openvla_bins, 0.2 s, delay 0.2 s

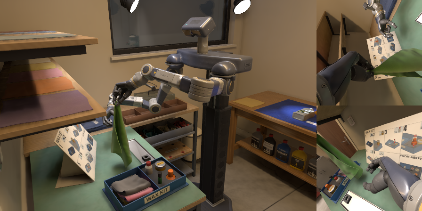R -278 110 1393, 58 66 -48, -77 25 -59, 36, tips 15 21 124, 24 72 125, 6 73 125, -10 40 66, -21 39 60. L -214 -11 1148, -52 84 -17, 65 25 -72, 0, tips 14 -38 125, 24 -49 125, 4 -47 126, -10 -43 56, -22 -42 51. Base. Camera 1576, -3 -94 -35

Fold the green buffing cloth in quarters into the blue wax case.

128 130 126 127 128 128 97 128 128 128 128 128 128 128 128 128 128 128 128 128 128 128 128 130 128 128 140 132 0 128 128 128 128 128 128 128 128 128 128 128 128 128 128 128 128 128 128
